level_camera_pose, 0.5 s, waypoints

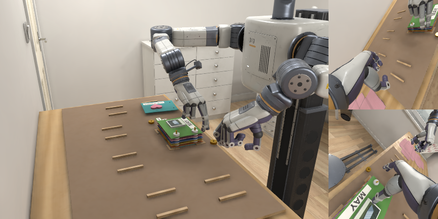R 98 426 910, 0 100 0, 58 0 -82, 96, tips 16 -11 123, 23 104 125, 5 103 125, -10 40 66, -22 39 59. L 173 372 623, 0 100 0, 97 0 -25, 20, tips 17 -23 107, 17 -71 108, 6 -44 74, -10 -40 66, -21 -39 59. Base. Camera 518, -1 39 92, 100 2 0
R524607477500600500558500418096t500500500i500500500m500500500r500500500l500500500 L543593406500600500597500475020t500500500i500500500m500500500r500500500l500500500 B500500500

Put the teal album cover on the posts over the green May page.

R522607483501600500546500411076t499514501i500487500m501492500 Lr500499500
